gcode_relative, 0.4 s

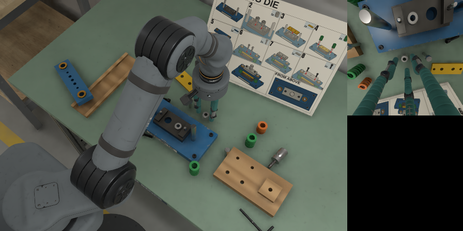R 573 -99 36, 0 0 -100, -49 87 0, 42. Camera 111 -365 970, 36 32 -88, 61 -79 -4

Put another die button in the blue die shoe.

G91 G1 X-9.8 Y0.2 Z31.2
